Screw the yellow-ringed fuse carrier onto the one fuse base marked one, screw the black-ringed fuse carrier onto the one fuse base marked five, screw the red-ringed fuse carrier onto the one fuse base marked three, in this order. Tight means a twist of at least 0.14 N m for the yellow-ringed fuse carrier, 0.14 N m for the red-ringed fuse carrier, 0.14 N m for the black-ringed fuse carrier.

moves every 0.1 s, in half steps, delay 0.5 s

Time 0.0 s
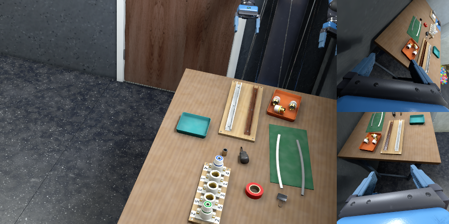C539 R613745717498565424400497500094e641701837 L708745684481563425408462490094e738694804

hold
B501499500
B502495500
B504490500
B506485500
B509481500
B511476499
B513471499
B515467500
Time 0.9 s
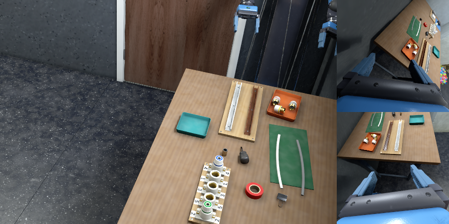C539 R612745717497565424400496500094e639701837 L706746684481563425408461490094e735694805

B517463500
B518459499
B519455499
B521451500
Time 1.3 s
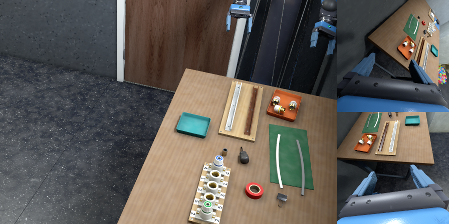C539 R600745717497565424400497501094e627701837 L694745684481563425408461490094e724694804

B523448500
B525445499
B526443499
B527440499
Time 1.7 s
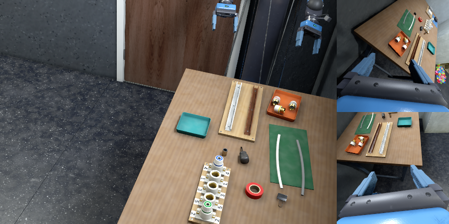C539 R580745717497565424400497501094e608701837 L675745684481563425408461491094e705694804

B527438499
B528437499
B529435499
B529434499
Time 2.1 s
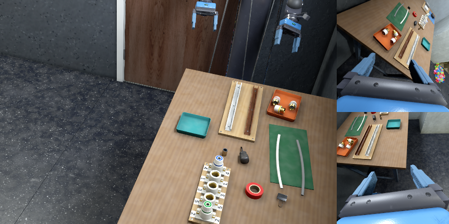C539 R554745717497565424400497501094e582701837 L648745684481563425408461491094e678694804

B529433499
B530433499
B530433499
B530434499
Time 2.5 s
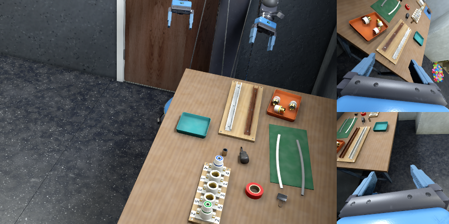C539 R523745718497565424400497501094e551701837 L617745684481563425408461491094e648694804

B529434499
B529435499
B528437500
B527438500
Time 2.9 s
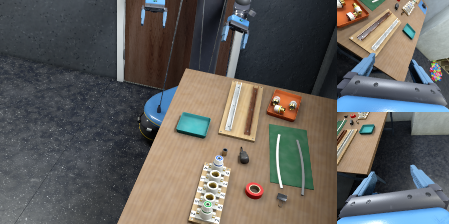C539 R490745718497565424400497502094e519701838 L584745684481563425408462491094e615694804

B526440499
B526443499
B525446499
B523449499
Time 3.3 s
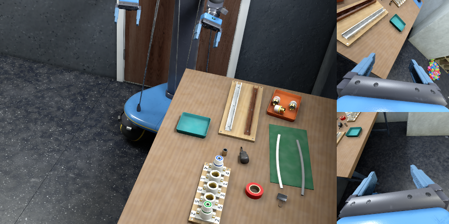C539 R459746718497565424400497502094e488701838 L553745684481563425408462491094e584694804

B521452499
B520455500
B518459500
B516463499
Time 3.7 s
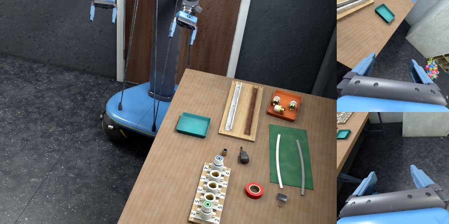C539 R430746719496565424400497502094e460701838 L524745684480563425408462492094e556694804

B514468499
B512472500
B510477500
B509481500
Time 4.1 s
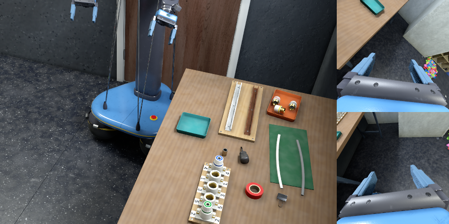C539 R408746719496565424400497502094e438701839 L502745685480563425408462492094e535694804

B507486500
B504491500
B502496499
B501499500
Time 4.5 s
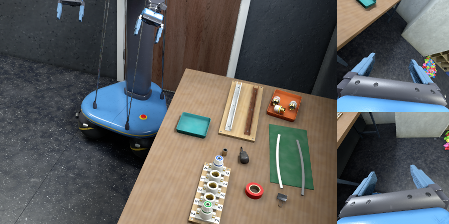C539 R394746720496565424400497502094e425701839 L488745685480563425408462492094e521694805

B503500503
B507500505
B510501507
B513501509
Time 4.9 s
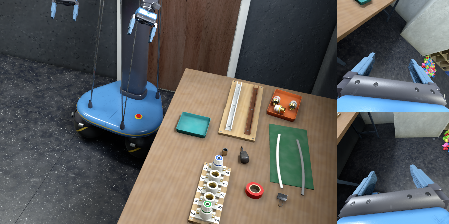C539 R389746720496565424400497502094e420701839 L483745685480563425408462492094e516694805

B516501511
B519501513
B522502515
B525502517
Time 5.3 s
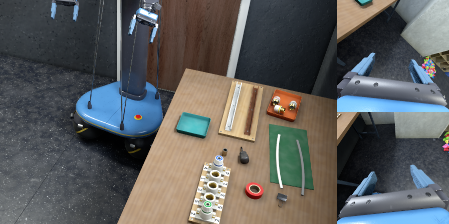C539 R390745717497565424400497501094e418701836 L484745683481563425408461491094e515694803

B528503519
B530503521
B532503522
B535503524
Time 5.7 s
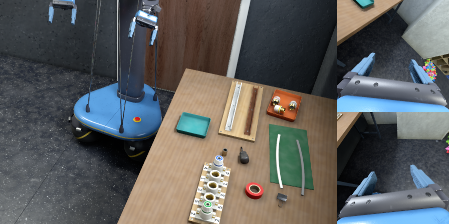C539 R390745706500565424400497497094e413701827 L485745676484563424409462487094e511694797

B537503526
B539503527
B541504528
B543504530
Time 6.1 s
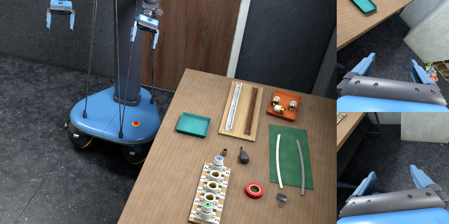C539 R391745689505565424400497491094e407701811 L488745665489563423410462482094e506694788

B544504531
B545504531
B547505532
B548505533
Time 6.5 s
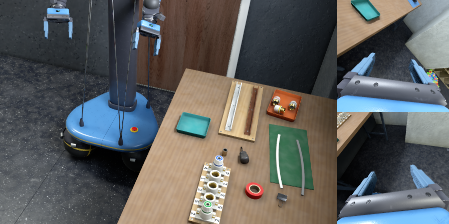C539 R394745668511565424402497483094e400701791 L493745652495563423411462474094e501694776

B548505533
B548504534
B549504534
B549505534
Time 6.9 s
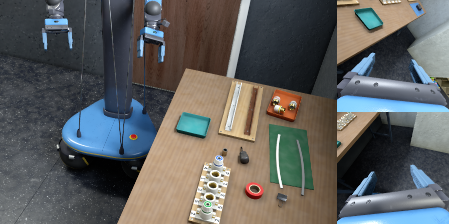C539 R400745643518565426404497473094e393701766 L499745637503563423414462466094e496694761

B549505534
B549505534
B548505533
B547505533
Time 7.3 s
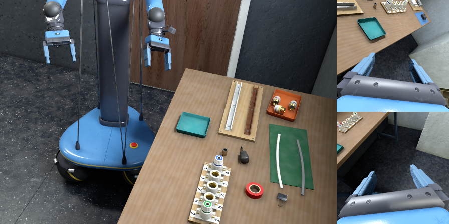C539 R408745617526565428407497463094e389701738 L508745621511563423418462457094e491694744

B547504532
B546504532
B544504531
B542504529
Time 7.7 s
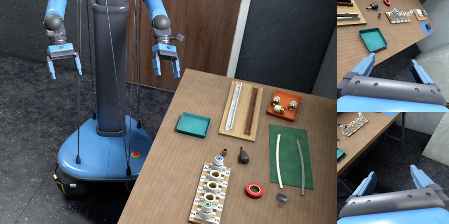C539 R420746591533565431411497454094e389701711 L519745606519563425423462449094e490694727

B541504528
B539504527
B537503526
B535503525
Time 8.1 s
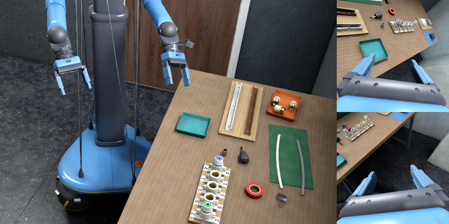C539 R433746569540565435416497445094e390701685 L530745594526563427429462441094e489694711

B533503523
B531502521
B528502519
B525502517
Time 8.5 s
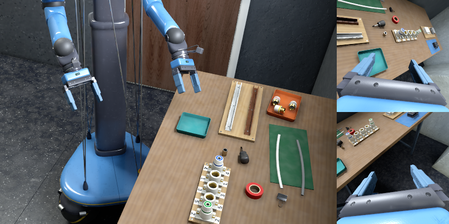C539 R446746551545565439421497439094e394701663 L541745584532563430434462436094e490694697

B522502515
B519502513
B516501511
B513501509
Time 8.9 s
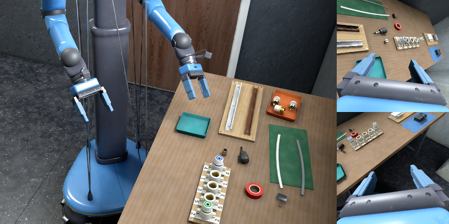C539 R457746538549565442425497434094e397701646 L550745576536563432438462431094e491694686

B510501507
B507501505
B504500503
hold
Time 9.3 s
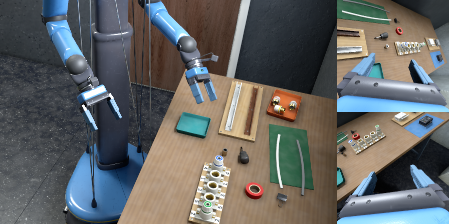C539 R465746530551565444428497431094e401701635 L556745572539563433441462429094e493694679

hold
hold
R500506500e500508500 L500506500e500508500
R500520500e500520500 L500520500e500520500
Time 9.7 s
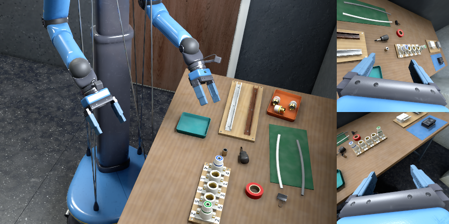C539 R468746527552565445429497429094e402701631 L558745570540563434442462428094e493694677

R501536498e500534500 L501536498e500534500
R500546500e500540500 L500546500e501542498
R500552500e500542500 L500552500e501544498
R500546500e500542500 L500546500e500542500
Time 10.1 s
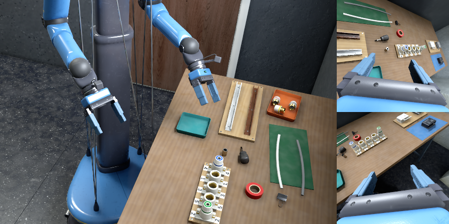C539 R468746527552565445429497429094e402701631 L558746571540563434442462428094e493694677

R500540500e500540500 L500540500e500540500
R500538500e500540500 L500538500e500540500
R500538500e500540500 L500538500e500540500
R500538500e500540500 L500538500e500540500
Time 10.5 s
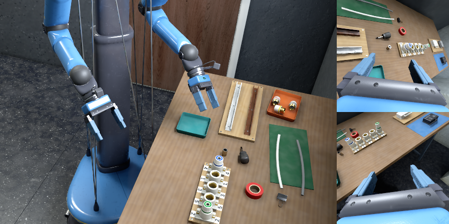C539 R468756527552565445429497429094e402710631 L558756571540563434442462428094e494703676

R500540500e500540500 L500540500e500540500
R500534500e500540500 L500534500e499538502
R500520500e499532502 L500518500e499532502
hold
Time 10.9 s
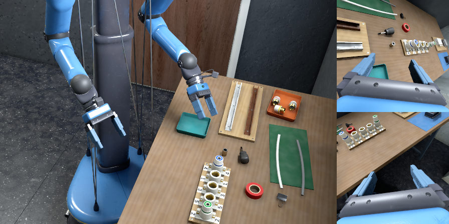C539 R468765527552565445429497429094e402719631 L558765571540563434442462428094e494712676

hold
hold
L500502500
R500500500
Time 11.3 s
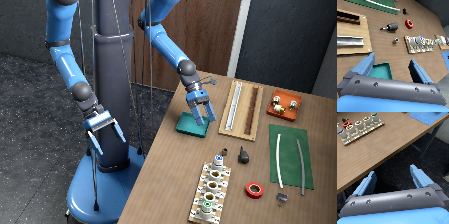C539 R468772527552565445429497429094e402727631 L558772571540563434442462428094e493720677

L504494490493488515460
L509478470480466542460
L517466454470450562460
L521466452467444569500
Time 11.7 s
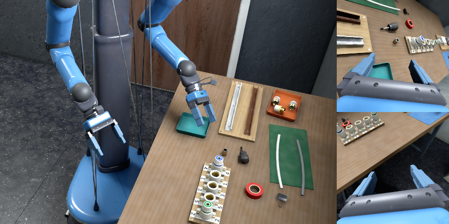C539 R468772527552565445429497429094e402727631 L558772571540563434442462428094e493720677

L525470454467442569465
L527474458470440569500
L529474462470438569500
L534476465470436569500
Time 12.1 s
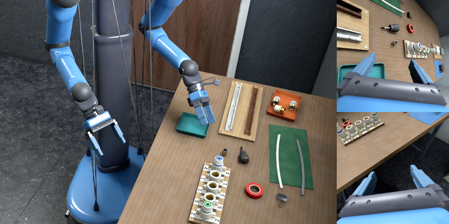C539 R468772527552565445429497429094e402727631 L560767565537565434473440425078e496724672

L540480471473434568500
L542482475473432568500
L546484480473430568500
L550488485472432565500
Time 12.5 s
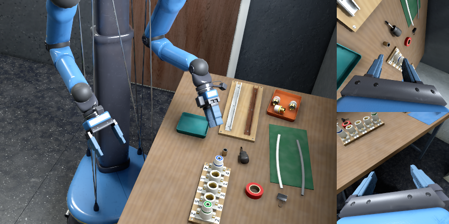C539 R468772527552565445429497429094e402727631 L566761556533567434541427445043e501732659

L556490491473434564500
L559490497475432562500
L562492504475430562500
L565494510475428562500
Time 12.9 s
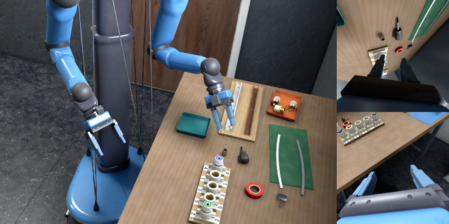C539 R468772527552565445429497429094e402727631 L575757550531570436589455494043e507737646

L566496519473428561500
L568498527471426560500
L570500535471424560500
L570502543472426558500
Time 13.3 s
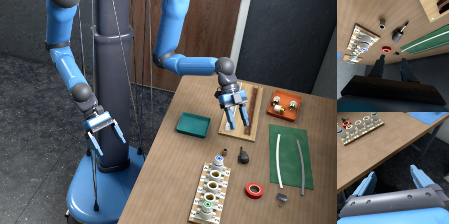C539 R468772527552565445429497429094e402727631 L588755549530571437588505547043e514740636

L570502550473428557500
L568506558472428555500
L566508568470426554500
L565508577470424554500
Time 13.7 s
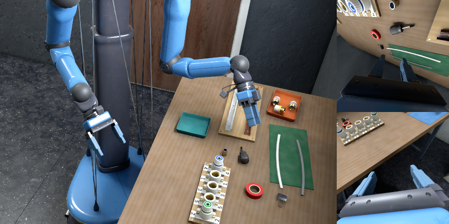C539 R468772527552565445429497429094e402727631 L603755555532572438538550578043e520741629

L560508584468422553500
L553512591467422552500
L547514597466422549500
L541514602468426546500
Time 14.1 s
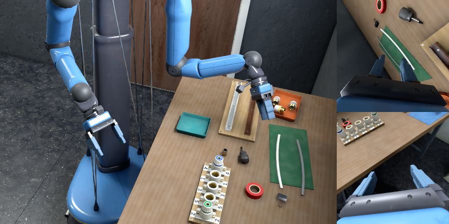C539 R468772527552565445429497429094e402727631 L618756568534573440469568566043e527741626

L533514604468430543500
L523516605469434542500
L515518607468434539500
L509520608466432538500
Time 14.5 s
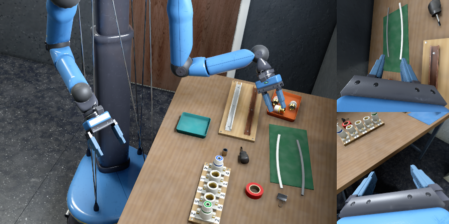C539 R468772527552565445429497429094e402727631 L631759591540572444415552507043e531741626

L503530592471440534500
L501544558482460521500
L501546529494480510500
L499526509
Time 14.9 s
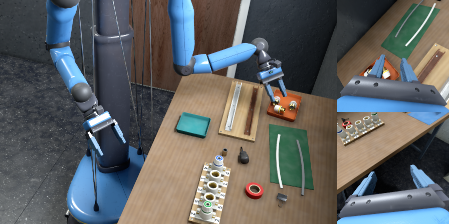C539 R468772527552565445429497429094e402727631 L636762611545572447412523458043e533740629

L500506500500498500500
L498500499500500500500
hold
hold
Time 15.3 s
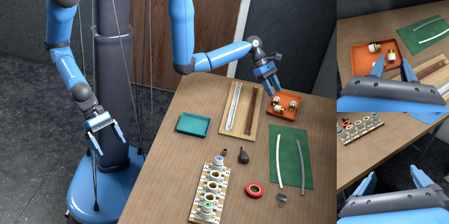C539 R468772527552565445429497429094e402727631 L636770626549572450428500430043e533741630

hold
L517510480
L533520464
L538526460
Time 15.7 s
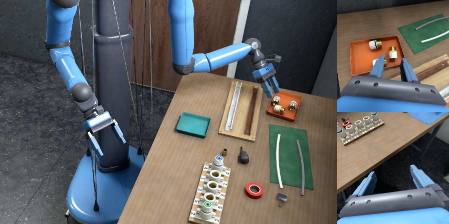C539 R468772527552565445429497429094e402727631 L636771626549572450429500430043e532741630

L534528465
L520532480
L508530495
L507518504
L509506508
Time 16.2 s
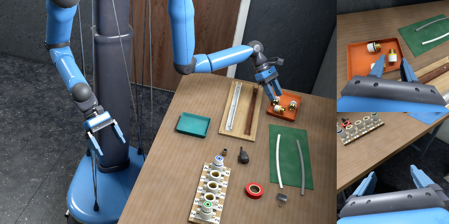C539 R468772527552565445429497429094e402727631 L640774621549572450429500430043e536740630

L510500511
L508500510
L506508506
L502516501
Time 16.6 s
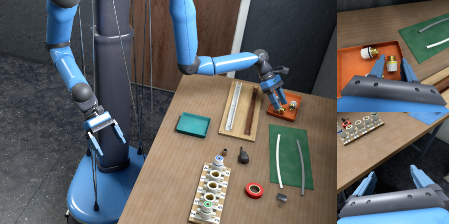C539 R468772527552565445429497429094e402727631 L645781617548572450429500430043e538740630

L500520500
L498520499
L500512500
hold
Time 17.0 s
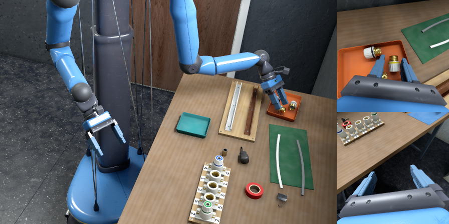C539 R468772527552565445429497429094e402727631 L647781619549572450429500430043e540739631

L500500500
hold
L500500500500500500460
L500500500500500500460
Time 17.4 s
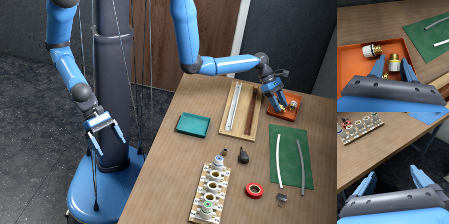C539 R468772527552565445429497429094e402727631 L647786619549572450429500430043e540739631

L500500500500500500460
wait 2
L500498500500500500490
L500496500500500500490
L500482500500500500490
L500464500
